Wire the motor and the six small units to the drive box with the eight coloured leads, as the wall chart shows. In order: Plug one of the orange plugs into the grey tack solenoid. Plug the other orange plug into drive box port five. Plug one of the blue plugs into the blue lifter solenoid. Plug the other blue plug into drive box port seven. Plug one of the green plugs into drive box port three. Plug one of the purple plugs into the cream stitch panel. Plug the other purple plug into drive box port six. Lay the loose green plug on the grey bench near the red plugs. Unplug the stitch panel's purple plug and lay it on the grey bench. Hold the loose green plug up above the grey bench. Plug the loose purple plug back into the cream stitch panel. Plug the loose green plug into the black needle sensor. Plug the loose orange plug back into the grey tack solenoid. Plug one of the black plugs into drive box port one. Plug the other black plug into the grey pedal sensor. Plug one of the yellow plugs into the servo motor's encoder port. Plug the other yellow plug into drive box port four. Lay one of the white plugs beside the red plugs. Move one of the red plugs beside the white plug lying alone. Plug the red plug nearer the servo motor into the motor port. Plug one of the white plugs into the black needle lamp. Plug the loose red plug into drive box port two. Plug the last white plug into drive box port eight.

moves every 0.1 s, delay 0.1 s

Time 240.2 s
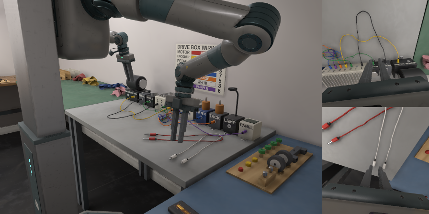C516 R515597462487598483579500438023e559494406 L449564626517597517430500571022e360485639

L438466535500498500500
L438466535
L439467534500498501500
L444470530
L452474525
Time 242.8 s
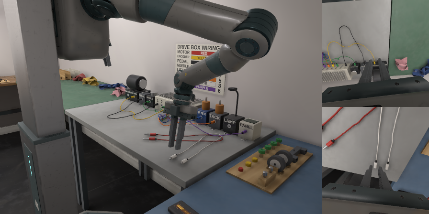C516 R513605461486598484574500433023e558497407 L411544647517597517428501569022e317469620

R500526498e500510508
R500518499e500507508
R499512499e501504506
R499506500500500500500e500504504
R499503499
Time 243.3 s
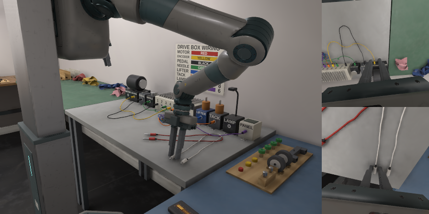C516 R513614461486598484576500435023e558502410 L411544647517597517428501569022e317468620

R499501499500500500477
hold
hold
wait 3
R499491499
R498480501500501500500
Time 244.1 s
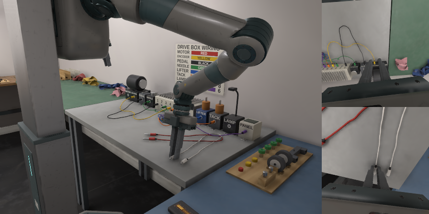C516 R513614461486598484576500435013e558502410 L411544647517597517428501569022e317468620

R489471511500507500500
R479469522500514500500
R466476536500521501500e505512527
R458485546500527501500e504523539
R454492553500530501500e502532548
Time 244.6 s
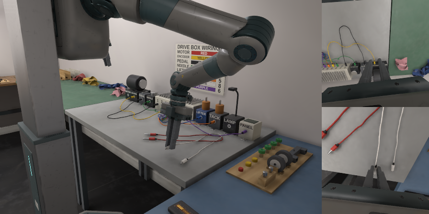C516 R508605467484598486567500426013e559501412 L411544647517597517428501569022e317468620

R455496557500532500500e498537550
R459498561501532500500e494538551
R464500563501533500500e491537551
R469503566501533501500e487536550
R472507564501531501500e484535548
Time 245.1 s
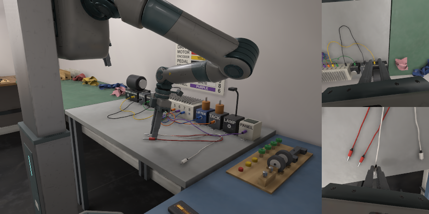C516 R489603493479598495524500403013e557519437 L411544648517597517428501569022e317469620

R478515553501525501500
R485522537501518500500
R492525519
R497522507
R499516501
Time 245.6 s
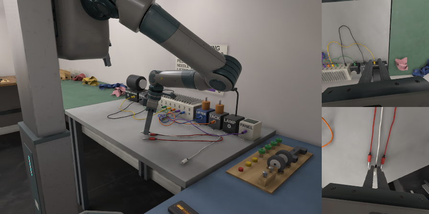C516 R482609511478598501496500400013e551528447 L411544648517597517428501569022e317468620

R500510500501501500510
R500505499500500500506
R500502499
hold
R500498499
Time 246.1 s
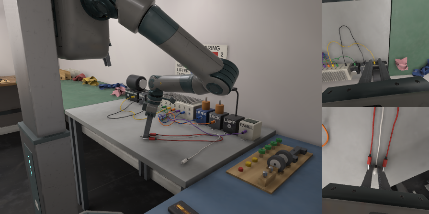C516 R481614512478597502494501400019e550531447 L411544648517597517428501569022e317468620

R500491499
R501482498501500500503e506491501
R505471494500501500500e511484497
R511464489e515478490
R517466484500502500500e515476481
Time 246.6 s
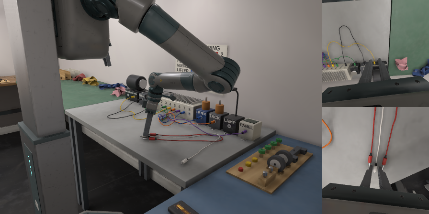C516 R482609511478598502494501400022e551529446 L411544648517597517428501569022e317468620

R520473480e514476475
R519483481e510480476
R515489485500501500500e507485481
R509494491
hold
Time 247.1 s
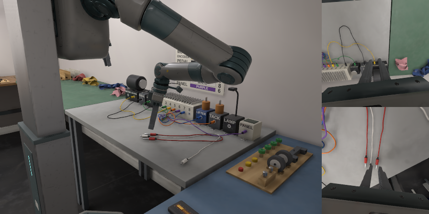C516 R489599505478598503492501400022e556520438 L411544647517597517428501569022e317468620

hold
hold
hold
R500508498
R500518498500499500500
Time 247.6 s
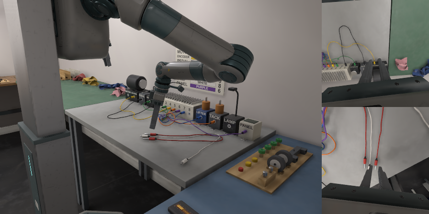C516 R490598504478598503492501400022e557519436 L411544648517597517428501569022e317468620

R500528498500498500500
R500532498500498500500
R500531498
R501526498500499500500e495508501
R501519498e497505502
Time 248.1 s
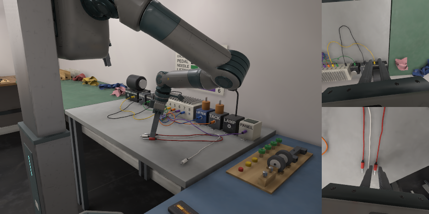C516 R490610504478597502494500400022e554523436 L411544648517597517428501569022e317468620

R500512499
R500506499
hold
hold
hold
R500500499500500500478
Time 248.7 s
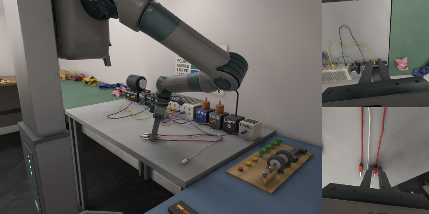C516 R490614504478598502494500400022e553525436 L411544648517597517428501569022e317468620

hold
hold
hold
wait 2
R499490499
R500480497501499500500
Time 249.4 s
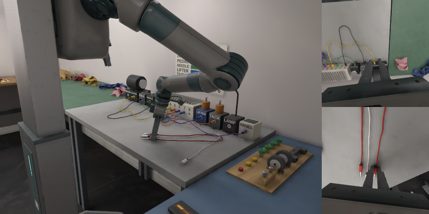C516 R490614504478598501494500400013e553525437 L411544648517597517428501569022e317468620

R503471486500495500500
R506470473500490500500
R510477456500484500500e511471469
R512486444500479500500e509469460
R514492436500477501500e505468454
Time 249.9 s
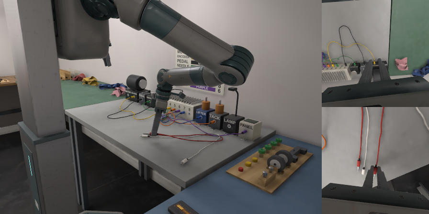C516 R492605497478598500504501400013e556519431 L411544648517597517428501569022e317468620

R516495434499475501500e502469452 L500498498500500501500
R519497435499475500500e499468451
R523498436499474500500e496467452 L501499497500499501500
R530500440499474500500e495465452 L505503490500495500500
R536501444500474500500e493465456 L512508480500490500500
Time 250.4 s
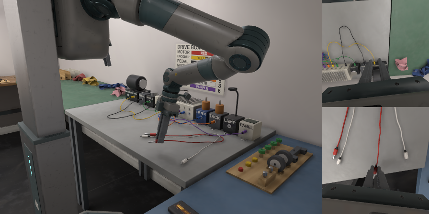C516 R499603471479598492538501407013e557505411 L411544647516597517427500569022e317468620

R542502447500475500500e491466459 L522514466500483500500
R544503448500475500500e489468461 L530518455500477500500
R546504449500475500500e487471465 L536522446500472500500
R544507452500476499500 L539524441500469500500e571525535
R534515462500481499500 L540526437500468500500e582529535
